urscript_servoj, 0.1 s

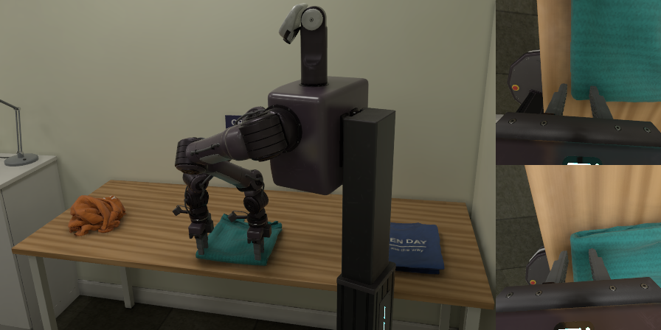R joints 74 -9 -129 47 -56 8 -45, 516 -8 52, 3 -8 -100, 33 -94 8, 33. L joints 71 -5 -123 84 -52 -17 18, 319 -82 52, 3 -8 -100, 33 -94 9, 36. Torso joints 853. Base. Camera -586 1194 938, 56 -76 -33, -82 -58 -5
servoj([1.2991, -0.1555, -2.2503, 0.8193, -0.9710, 0.1347, -0.7845]) # right
rq_move(178) # right
servoj([1.2456, -0.0919, -2.1468, 1.4601, -0.9124, -0.3032, 0.3141]) # left
rq_move(172) # left
set_torso([0.853])
set_base([0.000, 0.000, 0.0000])

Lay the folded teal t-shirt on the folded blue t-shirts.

servoj([1.2303, -0.2138, -2.2378, 0.7003, -1.0166, 0.0915, -0.8310]) # right
rq_move(169) # right
servoj([1.2217, -0.0647, -2.1760, 1.4591, -0.8214, -0.3347, 0.2681]) # left
set_base([0.000, 0.000, -0.0001])
